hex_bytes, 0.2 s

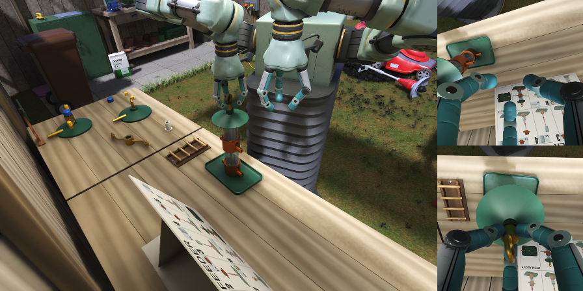R 5 372 684, 0 100 0, 22 0 -97, 17, tips 0 -16 146, 14 8 146, -14 8 146. L 128 303 548, -1 100 0, 84 0 -55, 39, tips 0 28 146, 24 -14 147, -24 -14 146. Base. Camera 663, -4 61 79, 100 7 0

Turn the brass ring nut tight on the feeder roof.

7FC801807803803B72FC8800800800800800800800800800800800800800800800B83800800800800800800800800800800800800
